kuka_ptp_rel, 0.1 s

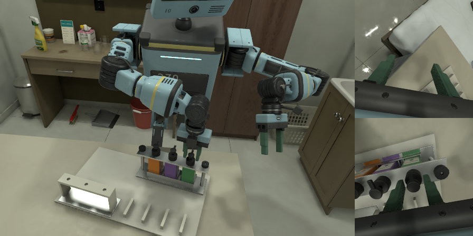R joints 116 -1 -102 77 -81 80 -89, 478 67 165, 0 0 -100, 25 97 0, 36. L joints 94 67 -67 124 58 -85 -89, 509 332 249, 56 9 -82, 51 -82 26, 70. Torso joints 458. Base. Camera 1148 7 807, -81 0 -58, -5 100 6

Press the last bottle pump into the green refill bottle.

R: PTP_REL {A1 0.32, A2 0.02, A3 0.23, A4 0.13, A5 0.21, A6 0.28, A7 0.09}
L: PTP_REL {A1 0.00, A2 0.05, A3 0.02, A4 0.07, A5 0.01, A6 0.00, A7 0.02}
